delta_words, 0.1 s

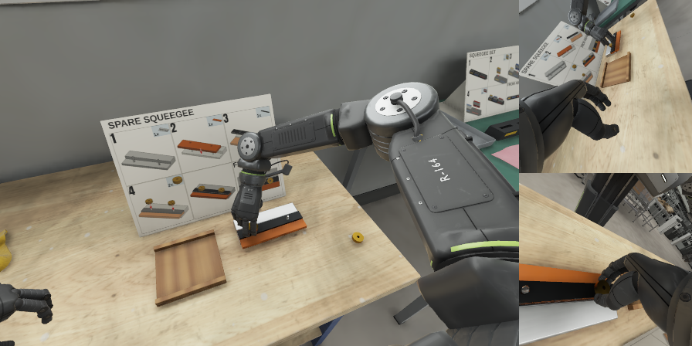R -16 504 341, 1 100 0, -24 1 -97, 20, tips 12 23 104, 20 55 105, 5 56 105, -8 34 52, -18 33 47. L -352 413 95, 0 100 0, -57 0 -82, 34, tips 12 -16 104, 20 -62 105, 5 -62 105, -8 -34 56, -18 -33 50. Base. Head -20 43. Camera 1423, 0 68 73, 100 0 0

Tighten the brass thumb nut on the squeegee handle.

R right 1 up 1 cw 37 tipleft 1 close 15t503516495i499494499m500493498r500500498l500500498 L right 0 tipaway 0 open 1t500500500i500501500m500500500r500500500l499500499 B500500500
